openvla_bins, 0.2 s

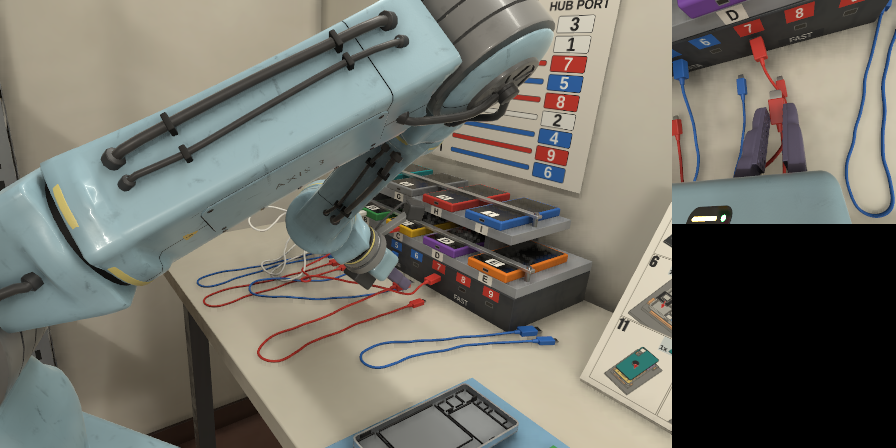R 100 88 748, 61 51 61, 53 31 -79, 15. Base. Camera 1213, 3 -94 -34

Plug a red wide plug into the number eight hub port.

153 133 122 128 127 128 30 128 128 128
